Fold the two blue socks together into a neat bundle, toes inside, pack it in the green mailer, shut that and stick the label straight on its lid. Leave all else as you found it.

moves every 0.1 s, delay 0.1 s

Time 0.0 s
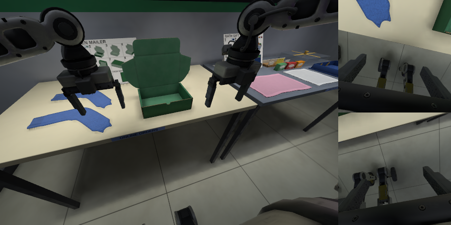C542 R547558327500600500596500528110e602488282 L448561321500600500596500528110e398517269

hold
R500498500 L500497500
R500491500e500491500 L500491500e500491500
R500483500e500482500 L500483500e500482500
R500477500e500478500 L500477500e500478500
R500474500e500478499 L500474500e501477500
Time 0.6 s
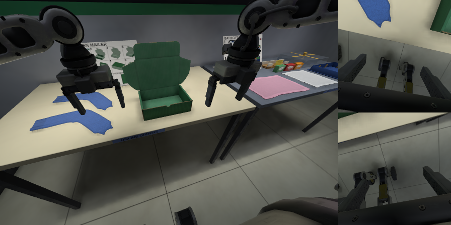C542 R547557327500600500596500528110e602489282 L448560321500600500596500528110e398518269

R500475500e500478499 L500476500e501478500
R500479500e500479500 L500479500e500479500
R500481500e500479500 L500481500e500480500
R500483500e500480501 L500483500e500481500
R500488500e500483502 L500489500e499485500
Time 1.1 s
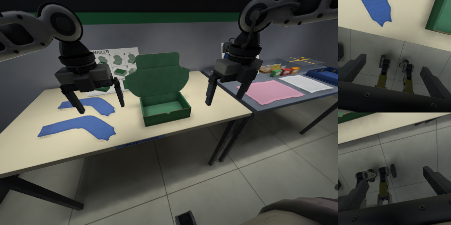C542 R547556327500600500596500528110e602489282 L448559321500600500596500528110e398518269

R500496500 L500496500
hold
hold
hold
hold
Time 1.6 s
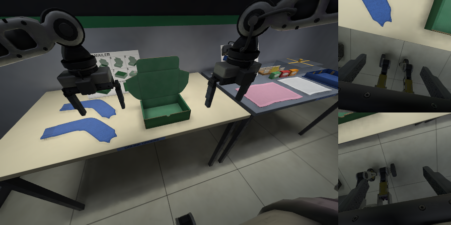C542 R547558327500600500596500528110e602488282 L448561321500600500596500528110e398517269

R513512493500500500497 L486506505500499500485
R527526485500500500492 L471514511500498500466
R534533481 L461520515500497500500
R536535480500500500496 L457521516500497500484
R532531482 L461519514
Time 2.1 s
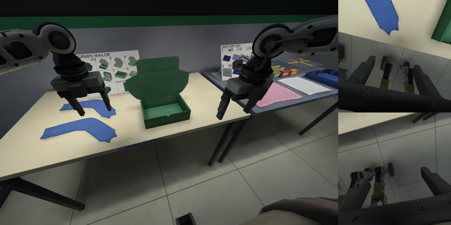C542 R559569321500600500596500528098e612497277 L434567326500600500595500532062e395521267

R525526485e521533479 L469515512500498500500
R523524486500500499494e509504478 L472513511500498500489
R527528484e500478475 L466516513501498501500
R531535480500502499487e496472476 L459520515501497501493
R510533485499506500500 L455522517500497500500
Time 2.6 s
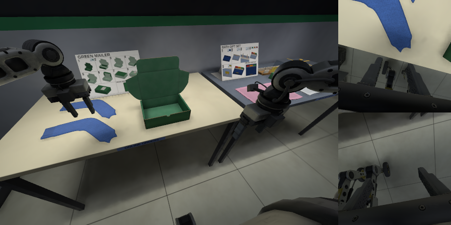C542 R574585312500600501596500528080e622507265 L416577333500600500594500535042e392526265

R478525496499511500491 L455522517500497500496
R466515503499511500500 L466518514
R472505505500507500500 L480510508
R480499505500505500500 L488504504501499501500
R482498505500505500500e492586512 L490504504
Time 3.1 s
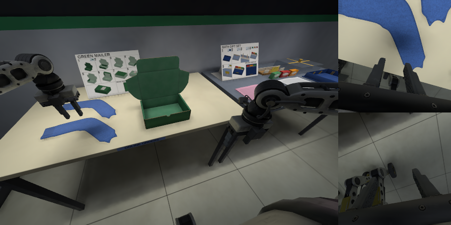C542 R564594311500600500599500514070e624523271 L397585339500600500592500539038e394531267

R481499505500505500500e484570515 L491505505500499500500
R479499505500504499492e479549520 L491505504
R468498508500506499500 L493503502
R453497512500509500493e454541543
R443496515500511500500e451520550
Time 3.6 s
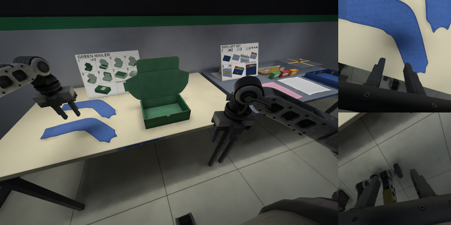C542 R550593315500600500600500502055e613559282 L393587341500600500592500540038e396532269

R441496515500512500495e453500549
R442495515500512501500e454490544 L500500500
R442496515500512501496e455483539
R441496515500513501500e454477535
R441496515500513501497e453470531
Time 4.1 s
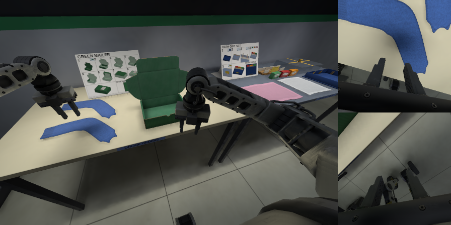C542 R518591323501600500598499480046e587560307 L393587341500600500592500540038e396532269

R441496515500512501500e453466526
R441496515500512501497e450467520
R441496515500513502500e447480512
R441496515500513502500
R446496514500511502500
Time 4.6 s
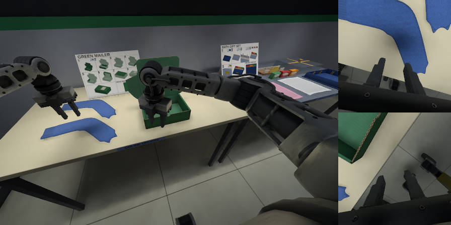C542 R486589331501600500590499457040e559545320 L393587341500600500592500540038e396532269

R453497512500509501500
R470499507500506501500
R488500503500503502497
R498500501500501502497
R500501500500500501497
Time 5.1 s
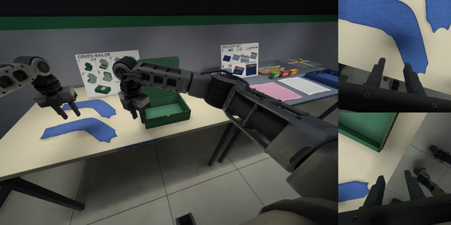C542 R469587335501600500584500446037e539542319 L393588341500600500592500540038e396532269

R500501500
hold
hold
hold
hold
B502500504
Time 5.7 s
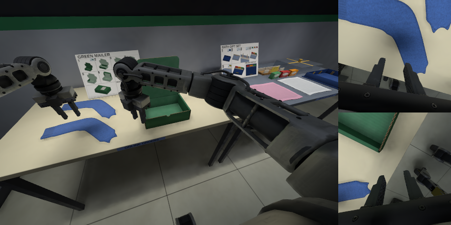C542 R469587335500600500584500447037e539542319 L393588341500600500592500540038e396532269

B505500511
B509500518
B512500525
R499500500 B515501531
L499500499 B517501537
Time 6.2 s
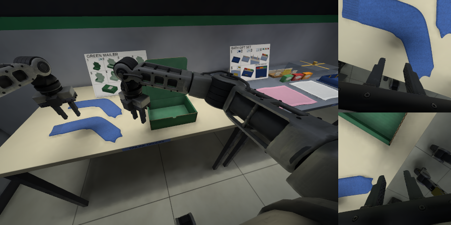C542 R469587335500600500584500447037e540542318 L393587341500600500592500540038e396532270

B520501543
B523501549
B526501554
R499500500 L499501500500499500500 B528501559
R499500500500499500500 B530502564
